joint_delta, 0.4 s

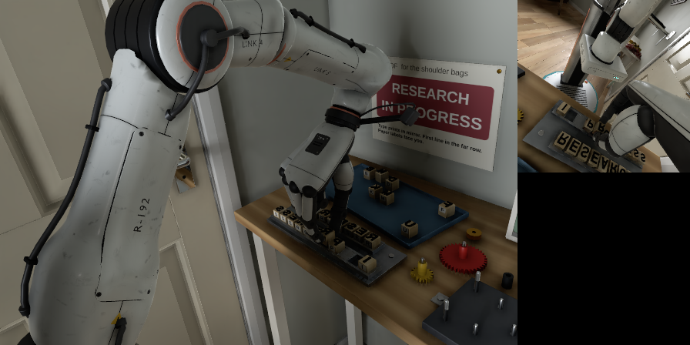R joints 19 29 86 -35 125 149, 500 -137 48, 0 0 -100, -84 54 0, 8, tips 22 46 176, 22 86 178, 10 64 89, -15 61 80, -31 60 72. Torso joints 421. Camera -93 -308 494, 80 39 -45, 36 -92 -15

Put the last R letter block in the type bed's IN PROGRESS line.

R501505511519471512492t501511497i501489497m500499500r500500500l501499501
